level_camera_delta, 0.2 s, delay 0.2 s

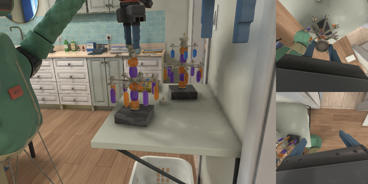R 145 20 367, 0 100 0, 9 0 -100, 110. L -22 66 701, 1 100 1, 50 0 -87, 43. Base. Camera 345, -1 32 95, 100 4 0

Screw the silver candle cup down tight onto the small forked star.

R500500500500500500500 L500501500500607501499 B500500500
